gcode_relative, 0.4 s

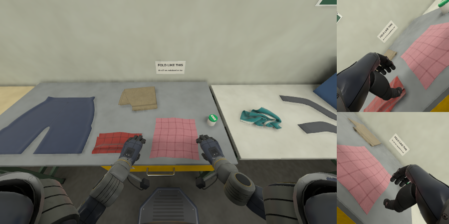R 334 -168 941, 42 1 -91, 88 26 41, 50, tips 15 15 124, 21 79 125, 4 79 125, -13 79 121, -28 81 109. L 331 137 943, 42 1 -91, -88 25 -41, 50, tips 14 -14 124, 21 -79 126, 4 -79 125, -13 -79 122, -27 -82 109. Base. Head 0 50. Camera 108 -4 1492, 64 0 -76, 0 -100 0

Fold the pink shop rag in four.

T1 G91 G1 X-0.1 Y0.1 Z0.0 A0.0 B0.0 C0.0 S49.5
T2 G91 G1 X-0.1 Y0.0 Z0.0 A0.0 B0.0 C0.0 S50.4
M100 (base) -0.2 -49.4 0.0
